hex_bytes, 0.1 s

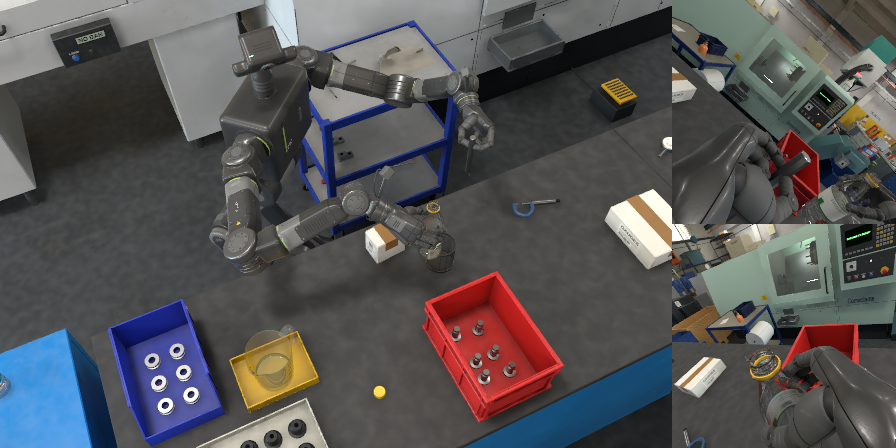R 185 1334 955, 70 58 41, 50 0 -86, 55, tips 16 10 124, 21 79 126, 4 82 125, -12 81 122, -28 76 109. L 300 1298 1167, -47 23 -85, -88 -2 48, 2, tips 18 -34 106, 19 -57 107, 7 -45 63, -10 -43 56, -22 -42 51. Camera 1641, -4 81 58, 100 5 0

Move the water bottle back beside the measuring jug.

75885F71A7CF80581F93B8008008008008008008008008008008008008008008007EE80A8CF7FC7AB820FFF800800800800800800800800800800800800800800800
